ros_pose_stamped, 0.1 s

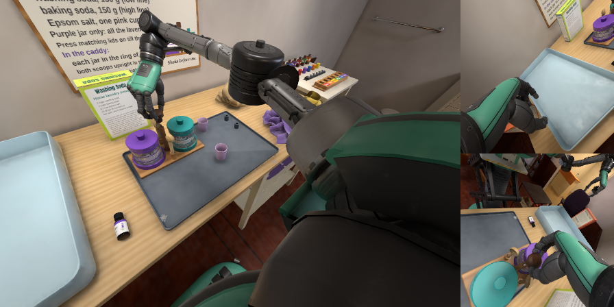R 580 -194 189, 0 0 -100, -54 84 0, 28, tips 14 25 124, 23 67 126, 6 67 125, -10 43 56, -22 42 51. L 407 386 298, -1 -1 -100, -97 26 1, 29, tips 15 -17 124, 15 -78 125, 6 -44 74, -10 -40 66, -22 -39 59. Base. Head -42 42. Camera 116 -56 494, 46 -50 -73, -66 -74 8
right_pose: {position: {x: 0.5798, y: -0.1942, z: 0.1893}, orientation: {x: 0.283, y: -0.959, z: -0.001, w: 0.002}}
right_gripper: {position: 0.0276}
right_thumb: {thumb_x: 0.0141, thumb_y: 0.0247, thumb_z: 0.1243}
right_index: {index_x: 0.0234, index_y: 0.0672, index_z: 0.1256}
right_middle: {middle_x: 0.0056, middle_y: 0.0674, middle_z: 0.1249}
right_ring: {ring_x: -0.0099, ring_y: 0.0434, ring_z: 0.0557}
right_little: {little_x: -0.0217, little_y: 0.0418, little_z: 0.0508}
left_pose: {position: {x: 0.4068, y: 0.3858, z: 0.2983}, orientation: {x: 0.608, y: -0.794, z: 0.001, w: 0.008}}
left_gripper: {position: 0.0291}
left_thumb: {thumb_x: 0.0148, thumb_y: -0.0165, thumb_z: 0.1241}
left_index: {index_x: 0.0150, index_y: -0.0775, index_z: 0.1248}
left_middle: {middle_x: 0.0061, middle_y: -0.0437, middle_z: 0.0740}
left_ring: {ring_x: -0.0097, ring_y: -0.0404, ring_z: 0.0657}
left_little: {little_x: -0.0216, little_y: -0.0395, little_z: 0.0595}
base: {forward: 0.0000, left: 0.0000, turn_left: 0.000}
head: {pan: -0.733, tilt: 0.734}

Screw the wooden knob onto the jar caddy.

right_pose: {position: {x: 0.5808, y: -0.1948, z: 0.1849}, orientation: {x: 0.283, y: -0.959, z: -0.001, w: 0.002}}
right_gripper: {position: 0.0132}
right_thumb: {thumb_x: 0.0161, thumb_y: 0.0451, thumb_z: 0.1184}
right_index: {index_x: 0.0220, index_y: 0.0555, index_z: 0.1227}
right_middle: {middle_x: 0.0056, middle_y: 0.0594, middle_z: 0.1219}
right_ring: {ring_x: -0.0100, ring_y: 0.0436, ring_z: 0.0555}
right_little: {little_x: -0.0213, little_y: 0.0419, little_z: 0.0507}
left_pose: {position: {x: 0.4068, y: 0.3857, z: 0.2983}, orientation: {x: 0.608, y: -0.794, z: 0.001, w: 0.008}}
left_gripper: {position: 0.0289}
left_thumb: {thumb_x: 0.0149, thumb_y: -0.0166, thumb_z: 0.1241}
left_index: {index_x: 0.0150, index_y: -0.0777, index_z: 0.1248}
left_middle: {middle_x: 0.0061, middle_y: -0.0438, middle_z: 0.0741}
left_ring: {ring_x: -0.0097, ring_y: -0.0404, ring_z: 0.0658}
left_little: {little_x: -0.0215, little_y: -0.0394, little_z: 0.0593}
base: {forward: 0.0000, left: -0.0001, turn_left: 0.000}
